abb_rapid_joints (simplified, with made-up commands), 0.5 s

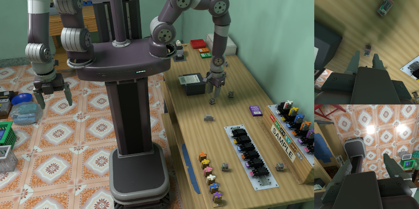R joints 20 -5 30 122 0 33 -20, 305 -278 325, 0 0 -100, 0 -100 0, 94. L joints 89 29 63 87 -17 1 42, 63 464 73, -1 0 -100, 91 41 -1, 39. Torso joints 846. Base. Camera 1158 10 985, -75 10 -65, 15 99 -3
T_ROB_R: MoveAbsJ [20.2,-4.8,29.9,122.1,-0.1,32.8,-20.1], v10, fine, tool0;
T_ROB_R: g_MoveTo 94.0;
T_ROB_L: MoveAbsJ [89.2,29.2,62.9,86.8,-17.2,1.2,42.4], v10, fine, tool0;
T_ROB_L: g_MoveTo 39.2;
Set_torso [846.0];
Set_base [0.0,0.0,0.0];

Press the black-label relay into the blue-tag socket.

T_ROB_L: MoveAbsJ [88.6,29.1,65.7,83.7,-18.3,1.7,42.6], v30, fine, tool0;
